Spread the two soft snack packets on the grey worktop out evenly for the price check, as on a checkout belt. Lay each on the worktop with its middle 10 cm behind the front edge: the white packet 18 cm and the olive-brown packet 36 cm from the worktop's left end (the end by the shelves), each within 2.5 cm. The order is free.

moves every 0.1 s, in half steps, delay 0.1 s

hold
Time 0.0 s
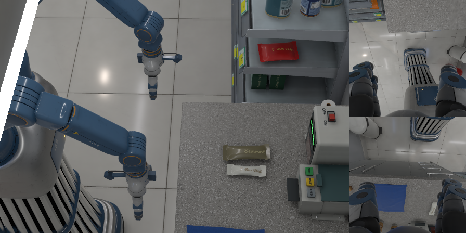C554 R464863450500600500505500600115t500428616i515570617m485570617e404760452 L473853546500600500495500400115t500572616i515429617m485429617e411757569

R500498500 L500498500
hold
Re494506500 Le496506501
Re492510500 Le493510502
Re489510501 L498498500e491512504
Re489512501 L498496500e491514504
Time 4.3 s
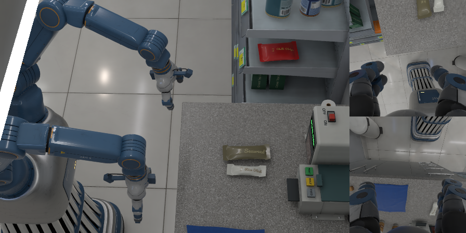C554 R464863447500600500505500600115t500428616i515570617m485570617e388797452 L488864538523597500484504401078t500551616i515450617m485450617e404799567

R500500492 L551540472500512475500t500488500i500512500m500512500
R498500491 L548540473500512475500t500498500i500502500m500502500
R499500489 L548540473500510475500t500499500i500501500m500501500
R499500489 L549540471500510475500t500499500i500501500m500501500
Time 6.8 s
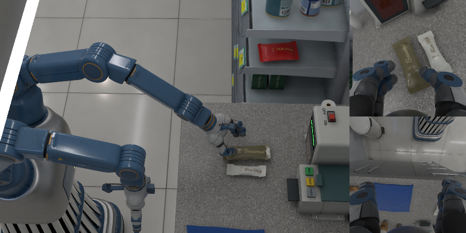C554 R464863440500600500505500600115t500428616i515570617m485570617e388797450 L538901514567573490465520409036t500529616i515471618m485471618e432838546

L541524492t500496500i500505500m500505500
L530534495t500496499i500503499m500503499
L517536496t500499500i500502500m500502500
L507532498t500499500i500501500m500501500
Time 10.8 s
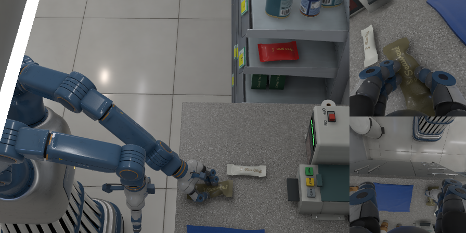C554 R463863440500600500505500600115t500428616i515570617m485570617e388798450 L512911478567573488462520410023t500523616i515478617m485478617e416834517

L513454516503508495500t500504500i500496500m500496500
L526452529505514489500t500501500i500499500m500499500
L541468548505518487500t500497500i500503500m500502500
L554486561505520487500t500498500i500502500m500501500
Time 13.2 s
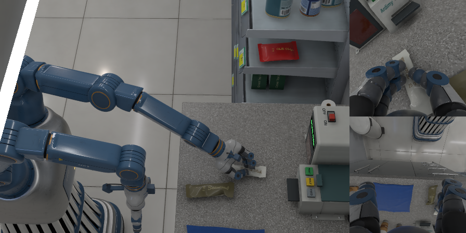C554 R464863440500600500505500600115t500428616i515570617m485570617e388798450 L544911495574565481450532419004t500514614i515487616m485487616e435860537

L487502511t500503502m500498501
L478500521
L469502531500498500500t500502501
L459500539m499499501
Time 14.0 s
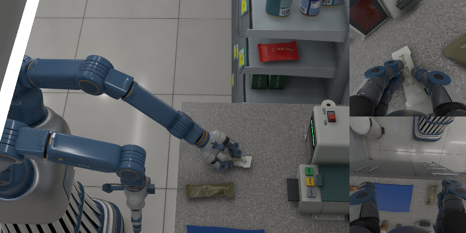C554 R464863440500600500505500600115t500428616i515570617m485570617e388798450 L529911508575564482453532418011t500517616i515485617m485484618e425832533

L447502553
L456502544502496500500m499500500e472472478
L464502534e476482479
L473500524e486488490
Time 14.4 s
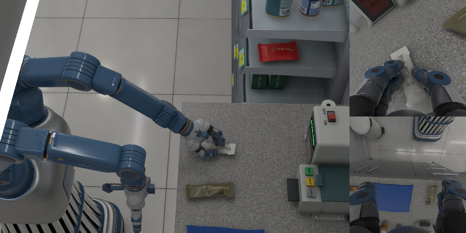C554 R464863440500600500505500600115t500428616i515570617m485570617e388797450 L518911519575564484455532417011t500518616i515485617m485484618e418825529

L481500518e491492496
L491500510
L498502501m499501500
hold
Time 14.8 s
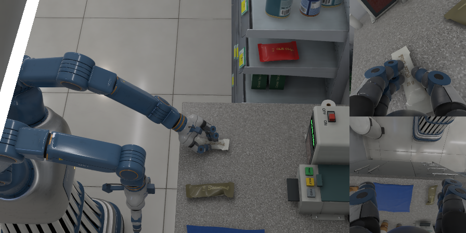C554 R463863440500600500505500600115t500428616i515570617m485570617e388798450 L515911522575564484455533417011t500518616i515485617m485484618e417824528

Lt500500501
hold
Lt500502500i500497500m499498499
L498492500t500509500i500491500m499491499
L498484500t500517499i500487500m499484499
L498472500t500522498i500484500m500478498
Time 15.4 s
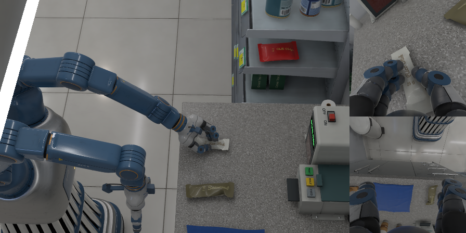C554 R464863440500600500505500600115t500428616i515570617m485570617e388798450 L514910522575564484455533417017t500521616i515481617m484481617e417822529

L496460501498498501500t500513499m501486500
L491452502497496503500t500505500m501493501
L486444505497492505500
L480442507491484510500
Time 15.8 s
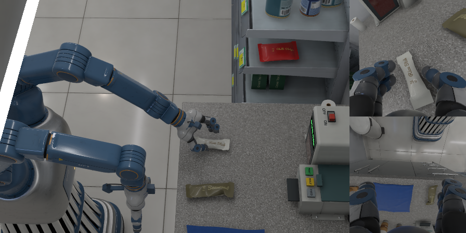C554 R464863440500600500505500600115t500428616i515570617m485570617e388798450 L513903522575565485456531416046t500536615i515469617m485466616e414817533

L473446510488476515500
L467450514487474517500
L463454517485474517500
L458460518485474517500
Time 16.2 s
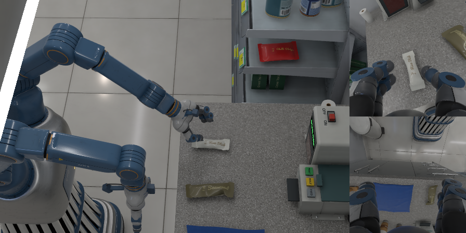C554 R464863440500600500505500600115t500428616i515570617m485570617e388798450 L507890525569572491469518407046t500535616i515467617m485466617e407805545

L456464518487474517500
L456466518487476517500
L459470516488478515500e476476537
L467476516491482512500e482482530
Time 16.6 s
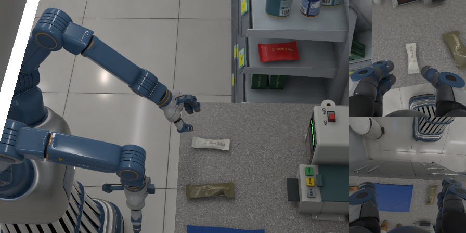C554 R463863440500600500505500600115t500428616i515570617m485570617e388798450 L497882528561579495486505401046t500535616i515467617m485466617e400798552

L476480514493486511500
L486490505496492507500
hold
L500500500
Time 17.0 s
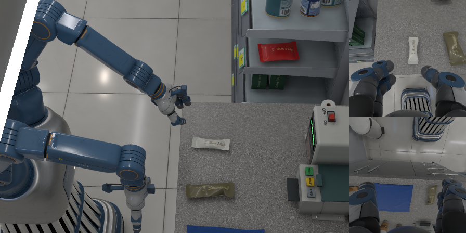C554 R463863440500600500505500600115t500428616i515570617m485570617e388797450 L493879530556583497495500400046t500535616i515467617m485466617e398796555

hold
hold
hold
hold
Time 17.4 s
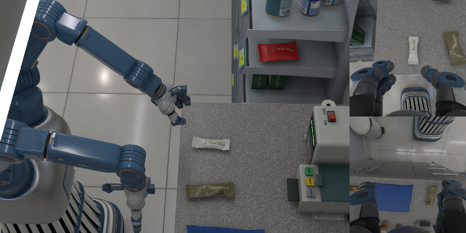C554 R463863440500600500505500600115t500428616i515570617m485570617e388797450 L493879530556583497494500400046t500535616i515467617m485466617e398796555

hold
hold
hold
hold
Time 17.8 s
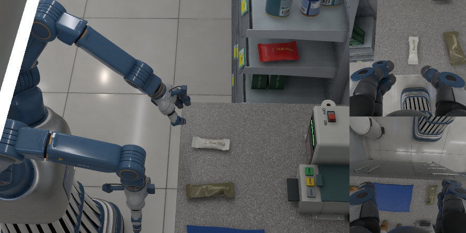C554 R463863440500600500505500600115t500428616i515570617m485570617e388797450 L493879530556583497494500400046t500535616i515467617m485466617e398796555

done
